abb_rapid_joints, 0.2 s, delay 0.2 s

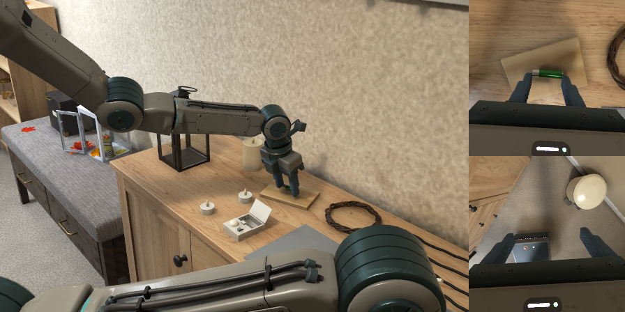R joints 45 0 64 0 -109 0, 725 -239 1020, 0 0 -100, 0 -100 0, 110. L joints 34 26 43 15 -66 -153, 669 581 834, 20 18 -96, 69 -72 0, 49. Torso joints 910. Camera 642 -521 1472, -9 89 -45, 99 10 -1
T_ROB_R: MoveAbsJ [44.8,0.0,64.1,-0.1,-108.8,0.0], vmax, fine, tool0;
T_ROB_R: g_MoveTo 110.0;
T_ROB_L: MoveAbsJ [34.1,26.0,42.7,14.8,-66.0,-153.3], vmax, fine, tool0;
T_ROB_L: g_MoveTo 49.0;
Set_torso [910.4];

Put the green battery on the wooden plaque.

T_ROB_R: MoveAbsJ [44.9,-0.1,63.8,-0.2,-108.7,0.0], vmax, fine, tool0;
T_ROB_L: MoveAbsJ [34.7,25.8,41.1,14.6,-65.0,-153.7], vmax, fine, tool0;
T_ROB_L: g_MoveTo 40.8;
